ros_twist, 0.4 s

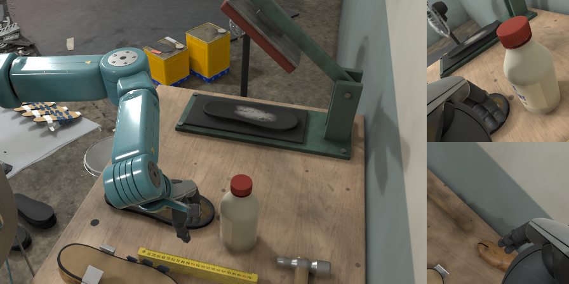R 540 -189 247, 0 0 -100, 100 0 0, 96, tips 15 -12 123, 21 106 124, 4 106 125. L 556 143 83, 19 -11 -98, 1 -99 11, 33, tips 15 -23 124, 21 -71 125, 4 -71 125. Camera 725 -310 726, -19 72 -66, 97 26 0

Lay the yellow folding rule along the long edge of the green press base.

right_twist: {linear: {x: 0.000, y: 0.000, z: 0.000}, angular: {x: 0.00, y: 0.00, z: 0.00}}
right_gripper: {position: 0.096}
right_thumb: {thumb_x: 0.000, thumb_y: 0.000, thumb_z: 0.000}
right_index: {index_x: 0.000, index_y: 0.000, index_z: 0.000}
right_middle: {middle_x: 0.000, middle_y: 0.000, middle_z: 0.000}
left_twist: {linear: {x: 0.055, y: -0.103, z: -0.019}, angular: {x: 0.25, y: 0.43, z: -0.03}}
left_gripper: {position: 0.033}
left_thumb: {thumb_x: 0.000, thumb_y: 0.000, thumb_z: 0.000}
left_index: {index_x: 0.000, index_y: 0.000, index_z: 0.000}
left_middle: {middle_x: 0.000, middle_y: 0.000, middle_z: 0.000}
